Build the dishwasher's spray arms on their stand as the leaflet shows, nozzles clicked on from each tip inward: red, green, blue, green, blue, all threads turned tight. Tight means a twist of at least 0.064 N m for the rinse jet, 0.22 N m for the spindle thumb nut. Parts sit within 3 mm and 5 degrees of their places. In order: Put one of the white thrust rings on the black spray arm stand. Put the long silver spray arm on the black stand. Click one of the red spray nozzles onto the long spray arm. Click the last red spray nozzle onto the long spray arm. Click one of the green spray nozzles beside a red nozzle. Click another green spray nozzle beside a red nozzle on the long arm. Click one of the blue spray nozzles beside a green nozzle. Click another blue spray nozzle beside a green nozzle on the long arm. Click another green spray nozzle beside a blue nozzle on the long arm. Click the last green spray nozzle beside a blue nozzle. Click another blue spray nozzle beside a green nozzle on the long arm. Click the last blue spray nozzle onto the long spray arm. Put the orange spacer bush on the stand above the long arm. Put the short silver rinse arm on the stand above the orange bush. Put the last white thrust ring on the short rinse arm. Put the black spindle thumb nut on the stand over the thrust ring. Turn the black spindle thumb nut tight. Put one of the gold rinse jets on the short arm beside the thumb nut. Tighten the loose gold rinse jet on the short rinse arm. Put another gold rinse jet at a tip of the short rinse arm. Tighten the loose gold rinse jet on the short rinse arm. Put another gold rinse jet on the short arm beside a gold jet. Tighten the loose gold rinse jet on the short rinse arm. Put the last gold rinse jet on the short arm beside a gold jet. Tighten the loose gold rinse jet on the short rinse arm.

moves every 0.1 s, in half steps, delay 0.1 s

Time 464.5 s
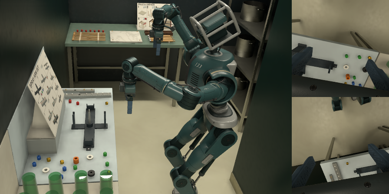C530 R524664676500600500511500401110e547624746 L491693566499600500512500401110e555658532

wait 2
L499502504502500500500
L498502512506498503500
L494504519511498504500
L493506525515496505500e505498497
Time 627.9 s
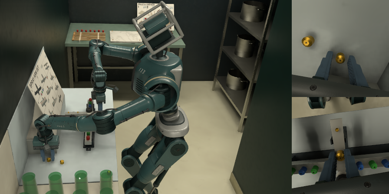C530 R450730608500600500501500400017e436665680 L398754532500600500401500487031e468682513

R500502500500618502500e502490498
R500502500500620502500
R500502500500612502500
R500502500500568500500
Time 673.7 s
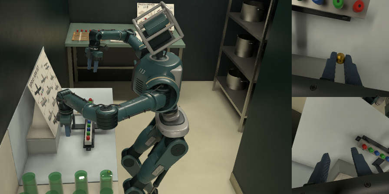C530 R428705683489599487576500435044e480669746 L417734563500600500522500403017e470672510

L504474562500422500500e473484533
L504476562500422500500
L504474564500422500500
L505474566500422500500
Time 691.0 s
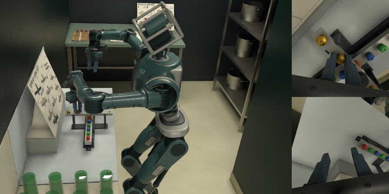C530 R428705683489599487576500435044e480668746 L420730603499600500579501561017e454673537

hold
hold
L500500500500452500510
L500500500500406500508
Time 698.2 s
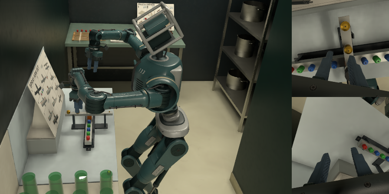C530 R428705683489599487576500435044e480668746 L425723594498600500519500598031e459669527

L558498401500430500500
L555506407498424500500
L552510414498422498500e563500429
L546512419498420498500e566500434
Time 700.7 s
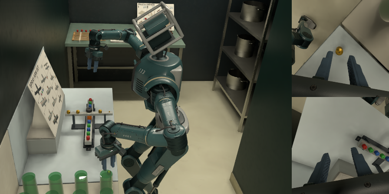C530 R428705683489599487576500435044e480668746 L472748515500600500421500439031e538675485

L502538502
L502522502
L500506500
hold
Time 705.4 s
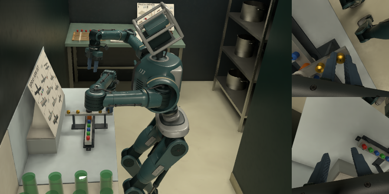C530 R428705683489599487576500435044e480669746 L462730609499600501581502441017e456668534

L500504500500596502500
L500504500500612500500
L500504500500614500500e500502500
L500504500500616500500
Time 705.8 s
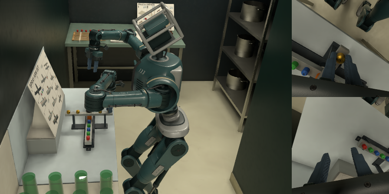C530 R428705683489599487576500435044e480669746 L462730609499600502528502404017e456669534

L500504502500616500500
L500504502500614500500
L500504502500614500500
L500504500500616500500e499502504
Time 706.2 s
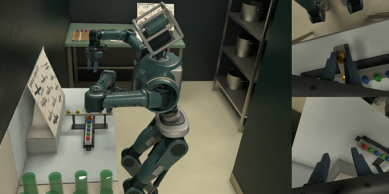C530 R428705683489599487576500435044e480669746 L462730610500600501446501416017e455670535

L500504500500616500500
L500504500500614500500
L500504500500614500500
L500504500500616502500e499500506
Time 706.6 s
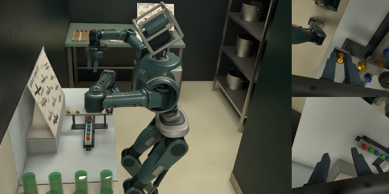C530 R428705683489599487576500435044e480668746 L462730610500600501401500486017e455670535

L500504500500616502500
L500504500500616500500
L500504500500616500500
L500504500500614500500e500500502
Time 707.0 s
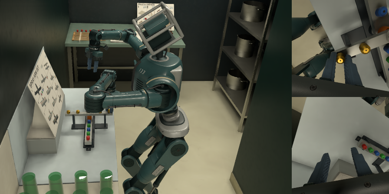C530 R428705683489599487576500435044e480669746 L462730610499600500425500566017e455671535

L500504500500614500500
L500504500500616500500
L500504500500616500500
L500504500500614500500e500500500
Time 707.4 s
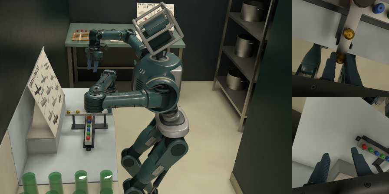C530 R428705683489599487576500435044e480669746 L462730609499600500501500600017e455671535

L500504500500614500500
L500504500500616500500
L500504500500616500500
L500506500502616500500e502500498
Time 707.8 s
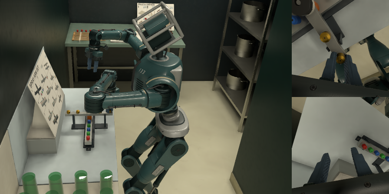C530 R428705683489599487576500435044e480668746 L462730609498600500576501564017e455671535

L500506500502608500500
L500504500500568500500
hold
L500504500500504500500
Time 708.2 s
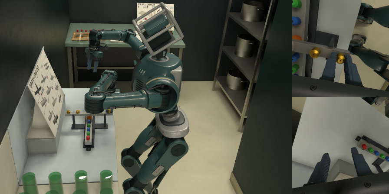C530 R428705683489599487576500435044e480669746 L462730609498600501600502508017e455671534

hold
L500504500500492500510
L500504500500452500508
L500502500500406498500
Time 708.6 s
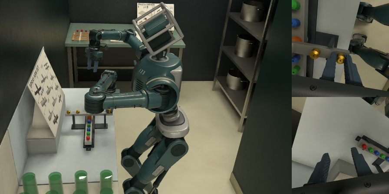C530 R428705683489599487576500435044e480669746 L462730609498600501599502515024e455671535

L500498500500386498500
L500498500500382500500e500490502
L500498500500382500500
L500498500500382498500
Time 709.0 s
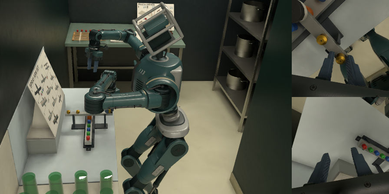C530 R428704683489599487576500435044e480669746 L462730609498600501555500584025e455670535

L500500500500382498500
L498500500500382500500
L500500500500382500500
L500500500500380500500e500490500
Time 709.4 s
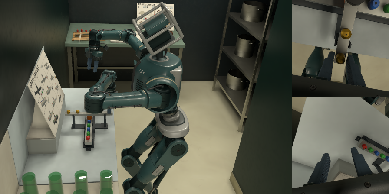C530 R428705683489599487576500435044e480669746 L462730609499600501469499595025e455671535

L500500500500380500500
L500500500500382498500
L500500500500382498500
L500500500500382500500
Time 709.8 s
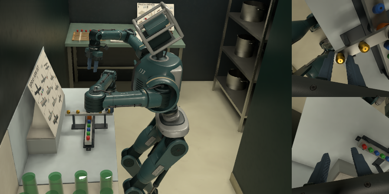C530 R428705683489599487576500435044e480669746 L462730609499600501406499535025e455670534

L500500500500382500500e500496500
L500500500500382498500
L500500500500382498500
L500500500500382500500e500494500
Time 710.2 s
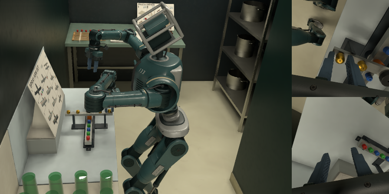C530 R428705683489599487576500435044e480669746 L462730609499600501414500450025e455670535

L500500500500382500500
L500500500500382500500
L500500500500382498500e501494504
L500500500500382498500
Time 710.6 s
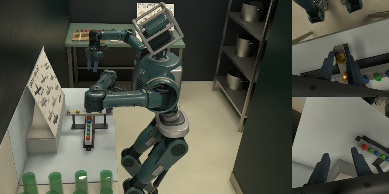C530 R428705683489599487576500435044e480669746 L462730609499600500485500401025e455668535

L500500500500382500500
L500500500500380500500
L500500500500380500500
L500500500500390500500
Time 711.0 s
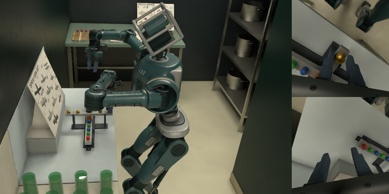C530 R428705683489599487576500435044e480669746 L462730609499600501568501427025e455668535

L500500500500432500500
L500500500500476500500
hold
hold
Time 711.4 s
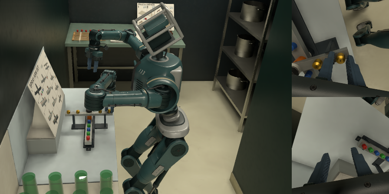C530 R428705683489599487576500435044e480669746 L462730609499600501592501461025e455668535

L500500500500550500487e500496502
L500500500500600500500
L500502500500618500500
L500502500500618500500
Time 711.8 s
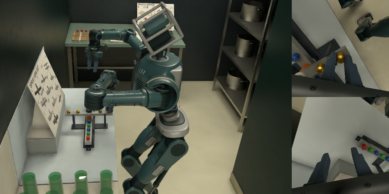C530 R428705683489599487576500435044e480669746 L462730609499600500563501423017e455668535

L500502500500618500500e500500500
L500502500500618500500
L500502500500618500500
L500502500500618500500
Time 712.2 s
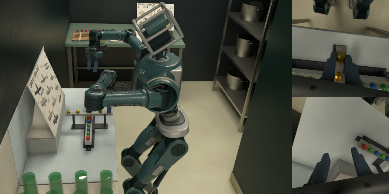C530 R428705683489599487576500435044e480669746 L462730610499600500480500402017e455669535

L500502500500620500500e500500500
L500502500500620500500
L500502500500618500500
L500502500502618500500
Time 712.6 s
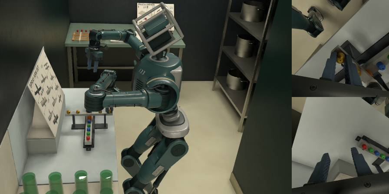C530 R428705683489599487576500435044e480669746 L462730610499600500411499455017e455669535

L500502500502618500500e501502496
L500502500500618500500
L500502500500618502500
L498502500500618502500
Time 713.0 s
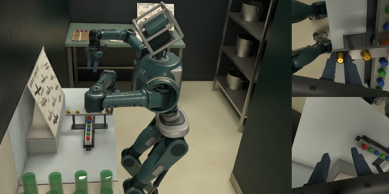C530 R428705683489599487576500435044e480668746 L462730610499600501409499540017e455670535

L498502500500620500500e500498500
L498502500500620500500
L498502500500618502500
L498502500500618502500
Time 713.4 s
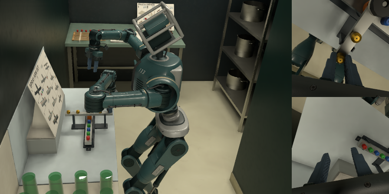C530 R428705683489599487576500435044e480668746 L462730610500600500475499597017e455670535

L498502500500618500500
L498502500500618500500
L498502500502618500500e502498500
L498502500502618500500
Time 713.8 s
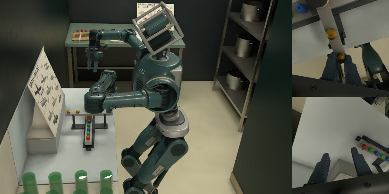C530 R428705683489599487576500435044e480669746 L462730609499600500559500581017e455671535

L498502500502618502500
L500502500500610502500
L500502500500570500500
L500502500500526500500
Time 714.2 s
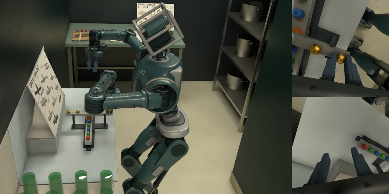C530 R428704683489599487576500435044e480669746 L462730609499600500599501512017e455672535

hold
hold
L500502500500450500510e500494502
L500502500500400500508
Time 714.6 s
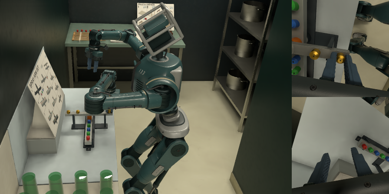C530 R428705683489599487576500435044e480669746 L462730609499600501599501511017e455671535

L500502502500380500500
L500500500500380500500
L500498500500382500500e500496500
L500500500500382500500
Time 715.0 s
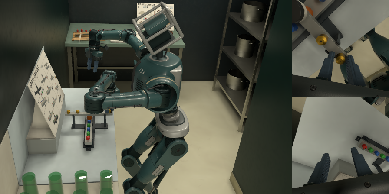C530 R428705683489599487576500435044e480668746 L462730609499600500555500584025e455671535

L500500500500382500500e500494500
L500500500500380500500
L500500500500380500500
L500500500500382500500e500496500
